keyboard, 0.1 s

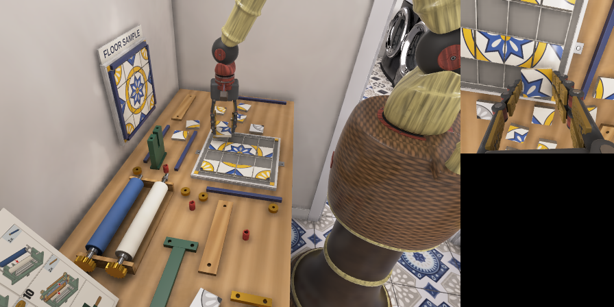R -5 570 884, 0 100 1, -100 0 -3, 54. Base. Camera 646, 2 62 79, 100 -3 0

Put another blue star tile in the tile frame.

> d5 f2 s22 e3 x9
